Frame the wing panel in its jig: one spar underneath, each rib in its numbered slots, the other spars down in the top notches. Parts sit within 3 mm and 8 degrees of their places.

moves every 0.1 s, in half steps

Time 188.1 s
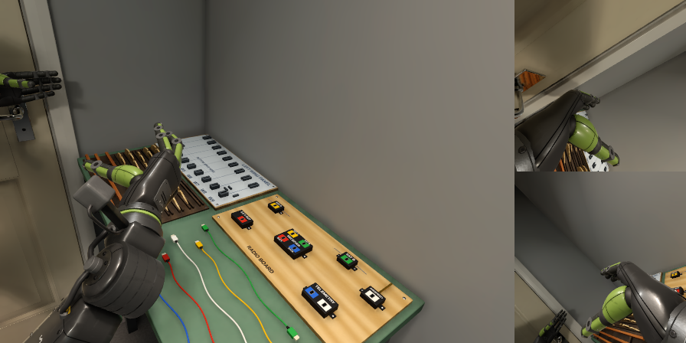C529 R456556360431493572570473566096t515488623i521606624m504606625r487607622l472604602e424614277 L377555442598487511511493401096t515512623i521394624m504394625r487393622l472396602e294618379

R498498500 L498498500
hold
Li501500500r500511501l500502501
Li502500500m501500500r500542494l502524507
Lm502500500r502563467l506554496
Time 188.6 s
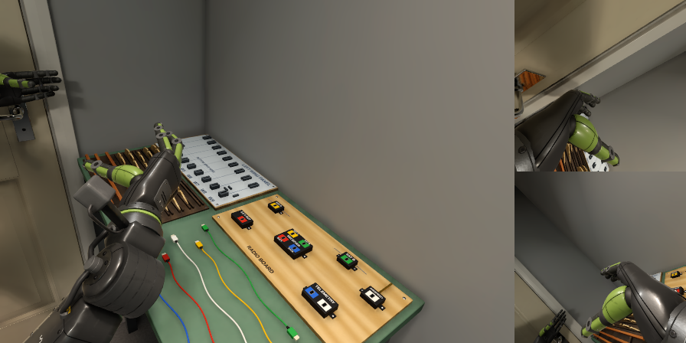C529 R456556360430493572570473566096t515488623i521606624m504606625r487607622l472604602e424614277 L377555442598487511511493401096t515512623i523395624m505394625r487425619l473413608e294618380

Lr503549448l507560467
Li501500500l504536455
Ll501509467
Ll500499486
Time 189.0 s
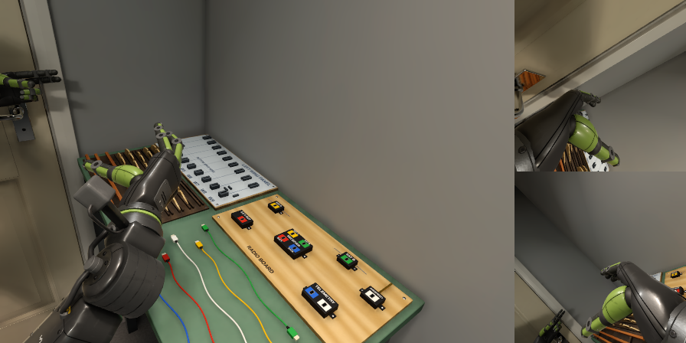C529 R456556360430493572570473566096t515488623i521606624m504606625r487607622l472604602e424614277 L377555442598487511511493401096t515512623i524395624m506394625r490461571l478462564e294618380

Lt500499500i500501500m500501500r500499495l501499494
Lt500488501i500515501m500512500
L498496498t500488501i500515501
Lt500486501i500512500m500512500
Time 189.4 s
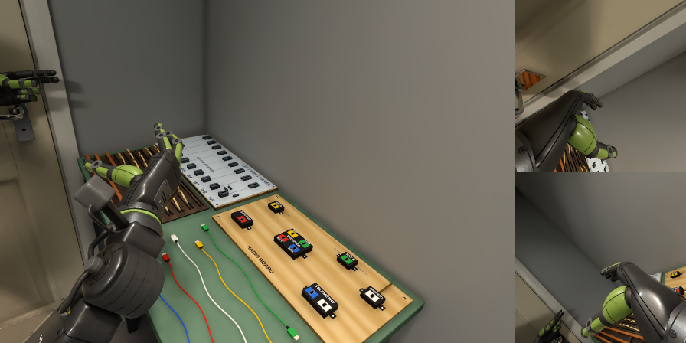C529 R456556360430493572570473566096t515488623i521606624m504606625r487607622l472604602e424614277 L377555442598487511511493401078t515501624i524409625m506405625r490460566l479461560e294618380

L498496500t500488500i500511500m500512500
Lt500487500i500512500m500512500
Lt500487500i500512500m500512500
Lt500489500i500512500m500512500
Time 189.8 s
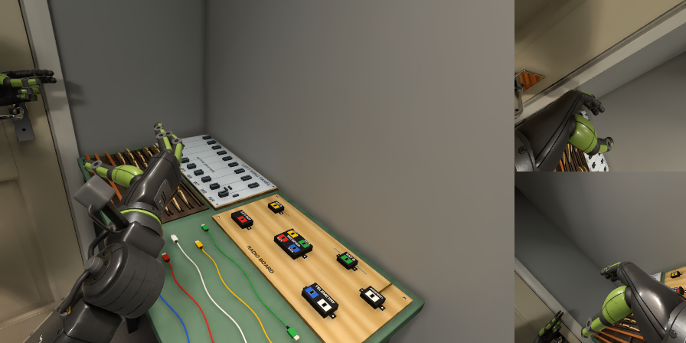C529 R456556360430493572570473566096t515488623i521606624m504606625r487607622l472604602e424614277 L377554442598487511511493401048t515485625i524424625m506420625r490460566l479461560e294618380

Lt500490500i500512500m500512500
Lt500491500i500512500m500512500
L496496498t500490500i500506500m501512500
Lt500490500i500506500m501505500
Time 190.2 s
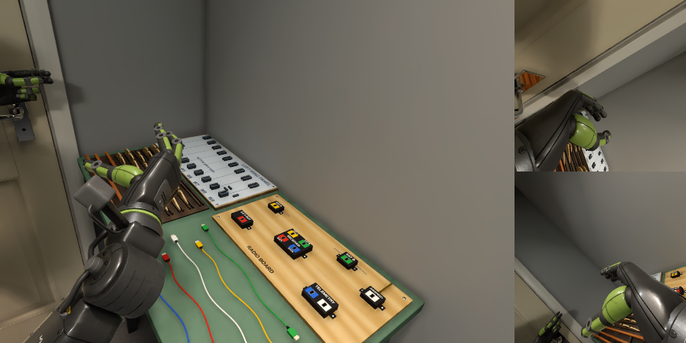C529 R456556360430493572570473566096t515488623i521606624m504606625r487607622l472604602e424614277 L377554442598487511511493401022t515473625i524436626m506436626r490460566l479461560e294618380

Lt500496500m500505500
Lt500496500
Lt500496499i500503499m500504499
R498496498 L498496500t500499499i500501499m500501499
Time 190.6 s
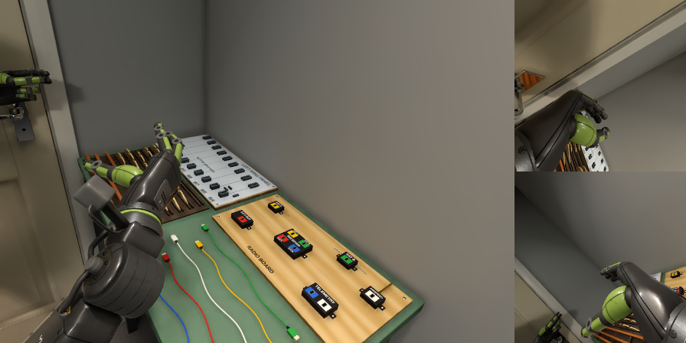C529 R456556360430493572570473566096t515488623i521606624m504606625r487607622l472604602e424614277 L377554442598487511511493401012t515467624i524441625m506440625r490460566l479461560e294618380

R498486498e500488500 L498488500t500499500i500499500e500488500
R498472500e500474500 L498474500m500499500e498474498
R498466500e498466500 L498466500e498466498
R498472500e498472500 L498472500e498472498
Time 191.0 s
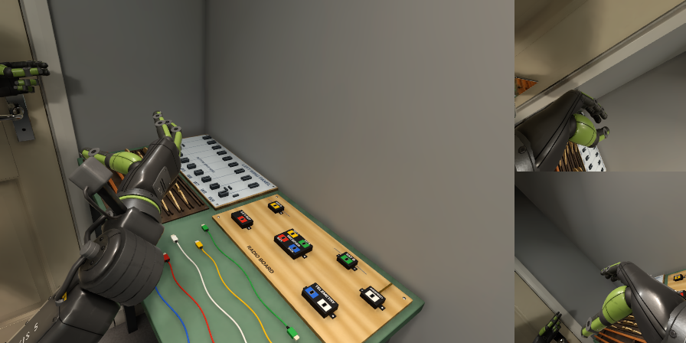C529 R456551360430493572570473566096t515488623i521606624m504606625r487607622l472604602e424609277 L377548442598487511511493401012t515467624i524439625m506439625r490460566l479461560e294613380

R498486500e498486500 L498486500e498486498
hold
hold
hold
hold
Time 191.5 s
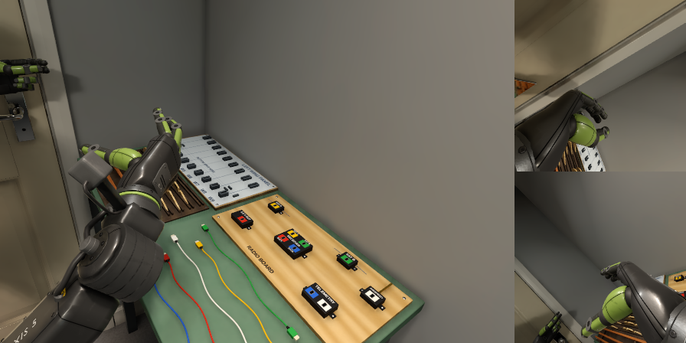C529 R456550360430493572570473566096t515488623i521606624m504606625r487607622l472604602e424607277 L377548442598487511511493401012t515467624i524439625m506439625r490460566l479461560e294611380

B501498498
B506491493
B512481485
B519471477
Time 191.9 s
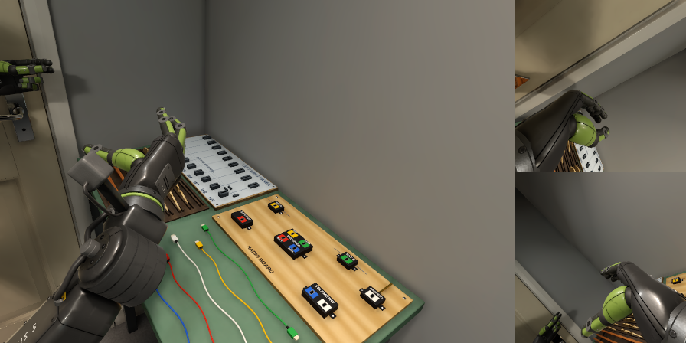C529 R460549358432493573572473564096t515488623i521606624m504606625r487607622l472604602e427607275 L383548441599486509508493401012t515467624i524439625m506439625r490460566l479461560e300611381

B524462471
B529454466
B531449461
B532447459
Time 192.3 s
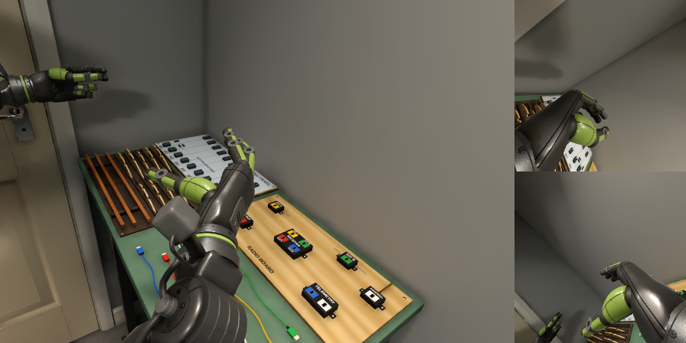C529 R489550343440493580578473556096t515488623i521606624m504606625r487607622l472604602e446607265 L420548434599487499498493400012t515467624i524439625m506439625r490460566l479461560e330611383

L496498498 B532448459
B531450461
B528453464
B524460469
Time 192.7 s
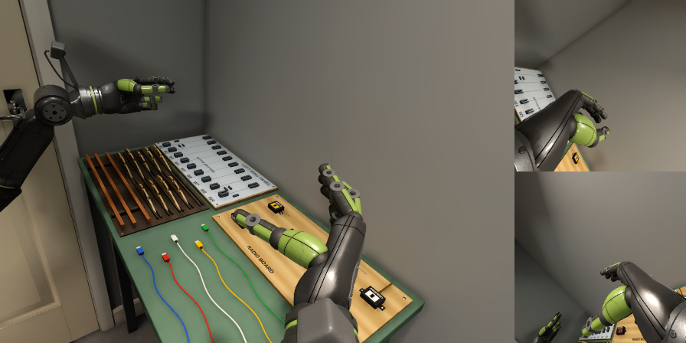C529 R518550323450493586584473546096t515488623i521606624m504606625r487607622l472604602e465607250 L461548421598487487486493401012t515467624i524439625m506439625r490460566l479461560e364611382

B520469476
B514479483
B508488491
hold
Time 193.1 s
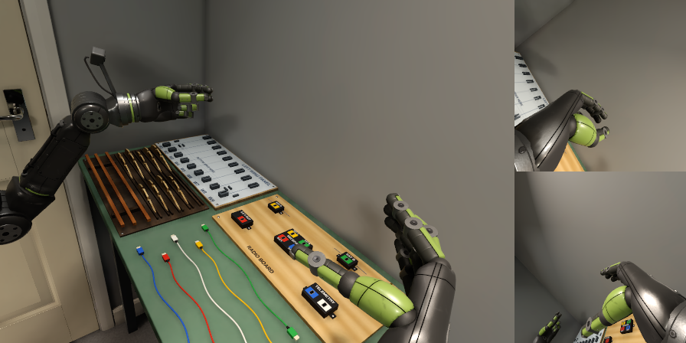C529 R530550312455493589587473542096t515488623i521606624m504606625r487607622l472604602e473607242 L479548413597487481480493402012t515467624i524439625m506439625r490460566l479461560e380611380

hold
hold
hold
hold
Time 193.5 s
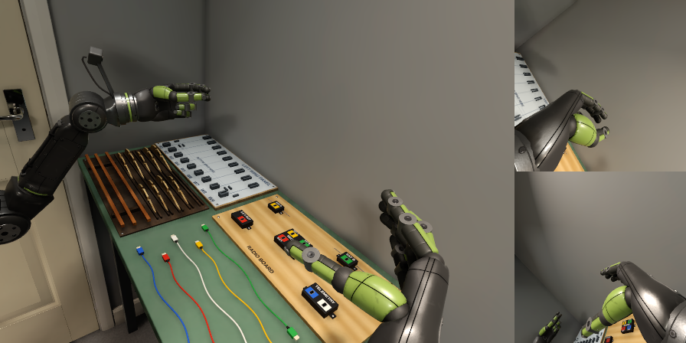C529 R529550313455493589587473542096t515488623i521606624m504606625r487607622l472604602e473607243 L477548414597487482481493402012t515467624i524439625m506439625r490460566l479461560e380611380

hold
hold
hold
hold
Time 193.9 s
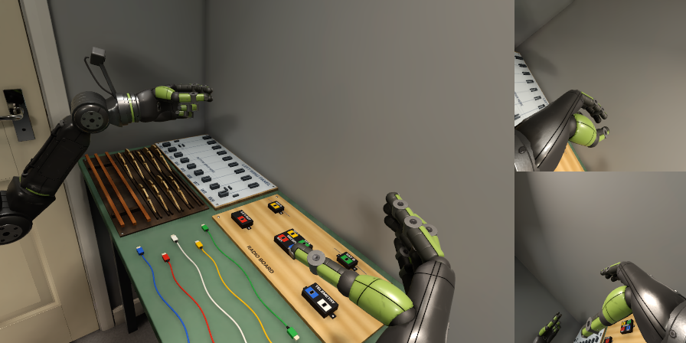C529 R530550312455493589587473542096t515488623i521606624m504606625r487607622l472604602e474607243 L478548413597487481480493402012t515467624i524439625m506439625r490460566l479461560e380611379

L496500502
L494510506502500506500
L486530514508500516500e478498506
L474550522512500528500e464496506
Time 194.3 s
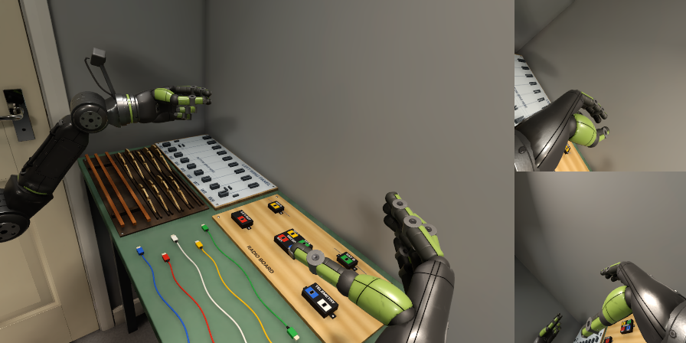C529 R530550312455493589587473542096t515488623i521606624m504606625r487607622l472604602e474607243 L477551415598493481481495402012t515467624i524439625m506439625r490460566l479461560e378611380

L462566530516502538500e446490512
L448574532520506546500e434484518
L436582532524510552500e426478519
L424582527528516556500e420472521
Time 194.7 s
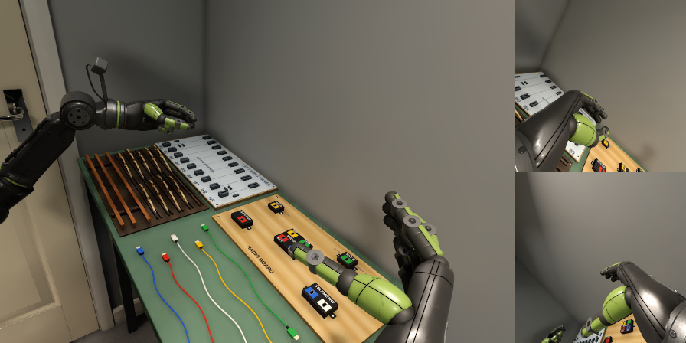C529 R530550312455493589587473542096t515488623i521606624m504606625r487607622l472604602e474607243 L466569422593529479477502403012t515467624i524439625m506439625r490460566l479461560e363607383

L416574521530522558500e418464523
L408564515532530558500e418454525
L408550507530536554500e422448525
L412534499528540548500e432446525
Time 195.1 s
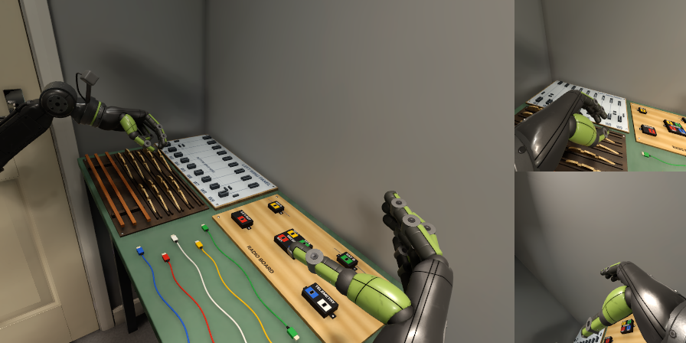C529 R529550312455493589587473542096t515488623i521606624m504606625r487607622l472604602e474607243 L446586425566570474455509411012t515467624i524439625m506439625r490460566l479461560e346598388

L418520493526542544500e440446526
L428510489522542538500e452448524
L440502490518538530500e462454520
L454498490514532522500e472462516
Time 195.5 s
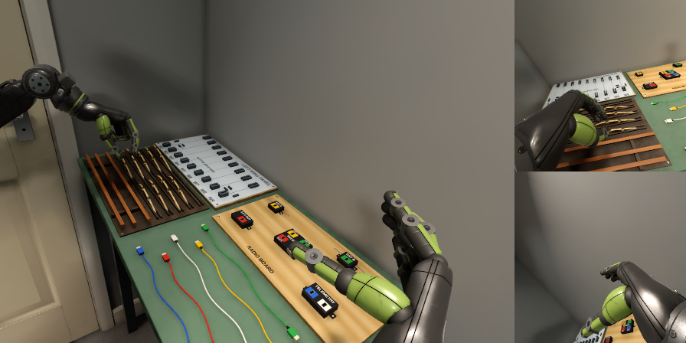C529 R529550312455493589587473542096t515488623i521606624m504606625r487607622l472604602e473607243 L428590423534590472428506431012t515467624i524439625m506439625r490460566l479461560e334587393

L470496492510524516500e482472514
L484496496506514508500e490484508
L494498498
hold
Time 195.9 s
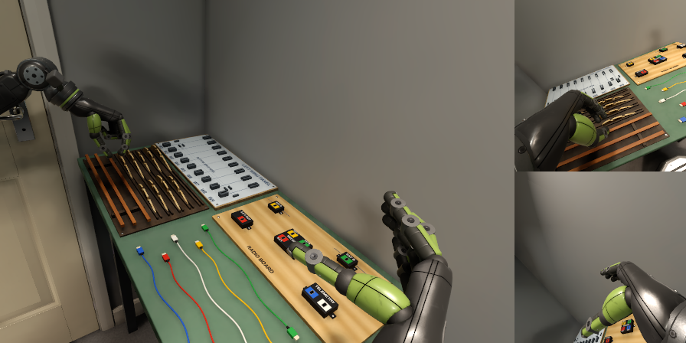C529 R529550312455493589587473542096t515488623i521606624m504606625r487607622l472604602e473607243 L424590422524593473420504441012t515467624i524439625m506439625r490460566l479461560e332583394

hold
hold
hold
L502498498
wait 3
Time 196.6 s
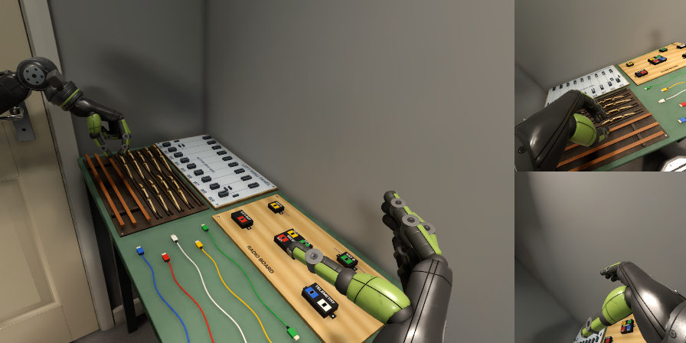C529 R529550312455493589587473542096t515488623i521606624m504606625r487607622l472604602e474607243 L424590422524593473420504440012t515467624i524439625m506439625r490460566l479461560e332583395

Le512512498
Le536540492
Le554558484
L502500498e564558484
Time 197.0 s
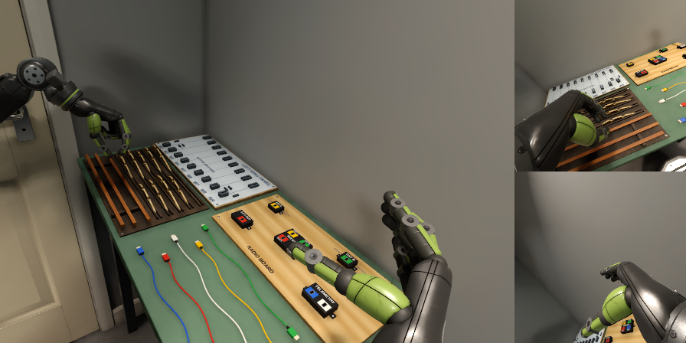C529 R529550312455493589587473542096t515488623i521606624m504606625r487607622l472604602e474607243 L424590422525593473420504440012t515467624i524439625m506439625r490460566l479461560e338591393

Le568552485
Le572548485
L500498498500502502500e576542487
Le560530490
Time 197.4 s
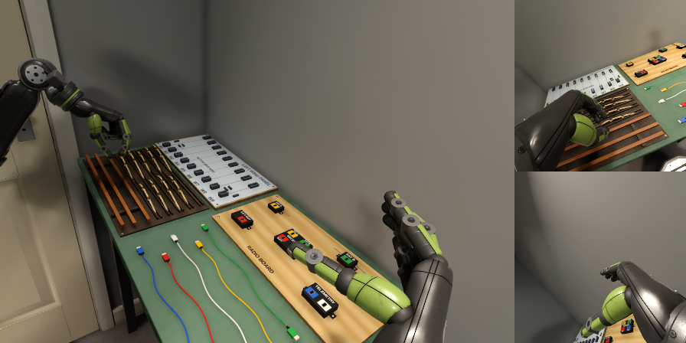C529 R529550312455493589587473542096t515488623i521606624m504606625r487607622l472604602e474607243 L424590422524593473420504441012t515467624i524439625m506439625r490460566l479461560e354602389

hold
hold
hold
L498500500
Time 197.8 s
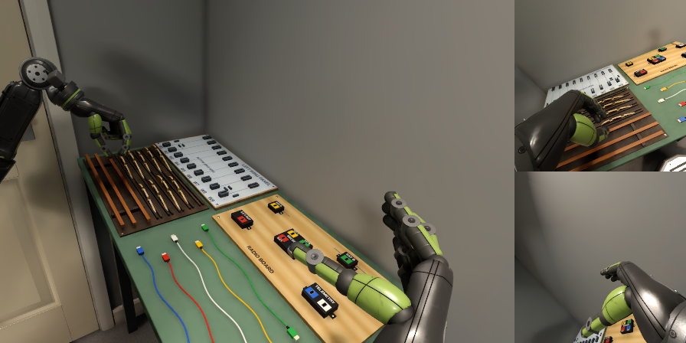C529 R529550312455493589587473542096t515488623i521606624m504606625r487607622l472604602e473607243 L424590422524593473419503441012t515467624i524439625m506439625r490460566l479461560e358603389

L494506500504500502500
L488514500510500506500e470494490
L480528500516500512500e448490482
L470544500524500516500e448494466
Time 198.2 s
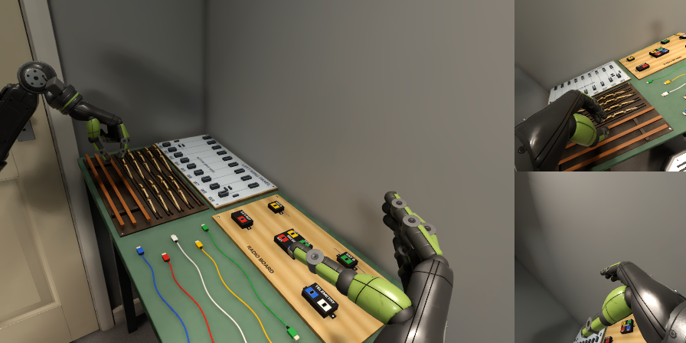C529 R529550312455493589587473542096t515488623i521606624m504606625r487607622l472604602e473607243 L421594422519596480419503441012t515467624i524439625m506439625r490460566l479461560e352602386

L464558498528500520500
L464566500528500520500
L476560500522500514500
L488548498512500508500
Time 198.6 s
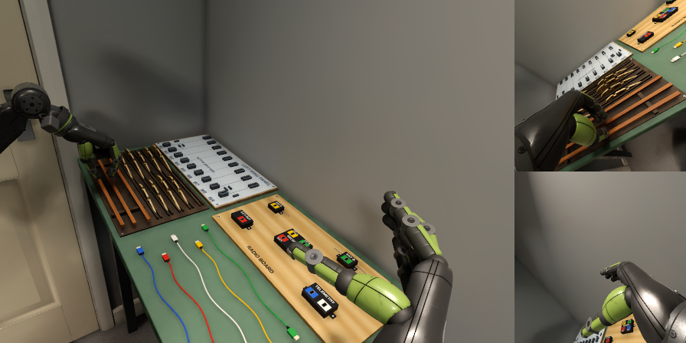C529 R529550312455493589587473542096t515488623i521606624m504606625r487607622l472604602e474607243 L414607423505600499419504442012t515467624i524439625m506439625r490460566l479461560e343603374

L494530500
L498514500
hold
hold
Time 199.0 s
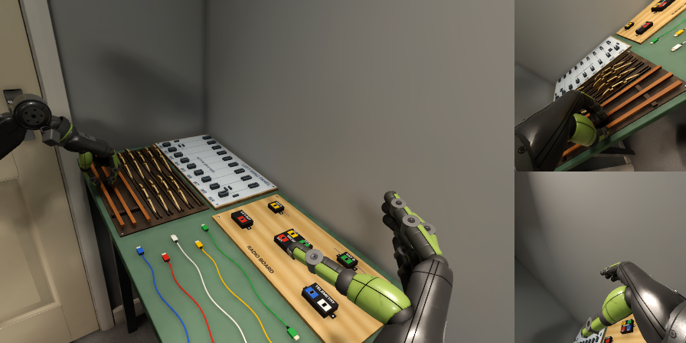C529 R529550312455493589587473542096t515488623i521606624m504606625r487607622l472604602e474607243 L413612423504600500419503442012t515467624i524439625m506439625r490460566l479461560e342603370

hold
L498504502502500500500
L494508504502498500500
L496514502
L498518500
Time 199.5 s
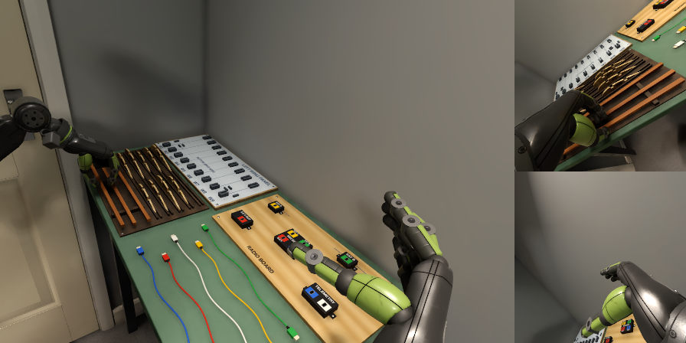C529 R529550312455493589587473542096t515488623i521606624m504606625r487607622l472604602e474607243 L413614424504600501419504441012t515467624i524439625m506439625r490460566l479461560e341604368

L500514500
L500508500
L500506500m500500501
L500506502
